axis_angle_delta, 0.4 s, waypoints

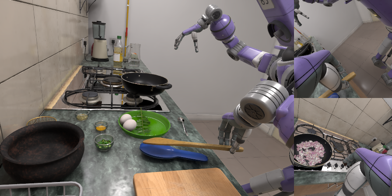R 520 -285 1161, 0 0 -100, 100 0 0, 96, tips 15 -12 123, 21 106 124, 4 106 125, -13 107 122. L 249 255 946, 2 -7 -100, -23 97 -7, 7, tips 16 -33 125, 22 -55 126, 4 -55 125, -13 -55 121. Camera 345 802 1252, 30 -88 -35, -93 -36 10

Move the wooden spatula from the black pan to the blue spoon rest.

right position: 0.0 0.1 0.0
left position: 0.0 0.1 -2.9; rotation: 0.19 -0.97 0.16 1.4; gripper: 0.0; thumb: 0.1 -2.3 -0.8; index: -0.1 1.1 -0.5; middle: 0.0 1.0 -0.5; ring: 0.0 0.2 -0.1
